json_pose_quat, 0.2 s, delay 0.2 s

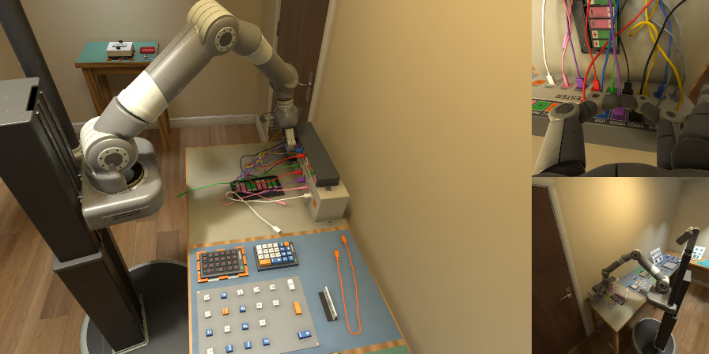R 672 159 956, 12 -12 -98, 19 98 -10, 0, tips 0 -13 159, 30 126 156, 0 8 161, -30 126 155. Base. Camera 150 -727 1716, 33 66 -68, 92 -39 7
{"arm": {"position": [0.672, 0.159, 0.956], "rotation": [0.067, 0.093, 0.992, -0.055], "gripper": 0.000, "thumb": [0.000, -0.013, 0.159], "index": [0.030, 0.126, 0.156], "middle": [0.000, 0.008, 0.161], "ring": [-0.030, 0.126, 0.155]}, "base": [0.000, 0.000, 0.000]}

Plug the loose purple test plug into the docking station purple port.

{"arm": {"position": [0.679, 0.157, 0.953], "rotation": [0.068, 0.093, 0.992, -0.056], "thumb": [0.000, -0.008, 0.157], "index": [0.030, 0.126, 0.155], "middle": [0.000, 0.001, 0.157]}}
